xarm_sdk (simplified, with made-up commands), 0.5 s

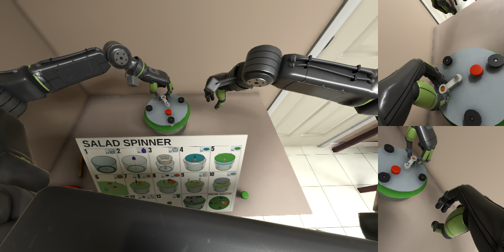R 452 -25 195, 0 0 -100, 82 57 0, 27, tips 15 26 124, 24 68 125, 6 68 125, -10 41 66, -22 39 60. L 502 184 142, 1 0 -100, -51 86 0, 14, tips 15 -32 124, 24 -61 126, 6 -60 125, -10 -42 56, -22 -42 51. Base. Head 9 56. Camera 93 12 561, 55 8 -83, 15 -99 0
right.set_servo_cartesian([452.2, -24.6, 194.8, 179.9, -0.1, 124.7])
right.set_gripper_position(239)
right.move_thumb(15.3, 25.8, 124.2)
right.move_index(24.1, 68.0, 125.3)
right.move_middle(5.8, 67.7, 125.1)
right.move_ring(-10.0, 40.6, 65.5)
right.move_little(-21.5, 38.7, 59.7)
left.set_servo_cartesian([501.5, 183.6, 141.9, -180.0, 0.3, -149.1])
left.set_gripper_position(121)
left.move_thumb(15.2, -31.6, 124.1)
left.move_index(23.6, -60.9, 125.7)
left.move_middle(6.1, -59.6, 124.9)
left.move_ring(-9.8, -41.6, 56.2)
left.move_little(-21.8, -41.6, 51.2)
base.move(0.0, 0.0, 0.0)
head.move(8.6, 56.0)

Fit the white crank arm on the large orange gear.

right.set_servo_cartesian([452.1, -24.5, 194.8, 179.9, -0.1, 124.7])
right.set_gripper_position(240)
right.move_thumb(15.5, 25.9, 124.2)
right.move_index(24.1, 68.7, 125.3)
right.move_middle(5.8, 68.5, 125.1)
right.move_ring(-10.0, 40.6, 65.3)
right.move_little(-21.1, 38.9, 59.1)
left.set_servo_cartesian([500.9, 183.4, 141.5, -180.3, 0.1, -187.0])
left.set_gripper_position(2)
left.move_thumb(16.1, -43.7, 120.1)
left.move_index(22.2, -52.4, 123.4)
left.move_middle(5.4, -54.6, 122.9)
left.move_ring(-10.6, -43.4, 55.4)
left.move_little(-21.5, -41.7, 51.1)
base.move(0.1, 0.0, 0.0)
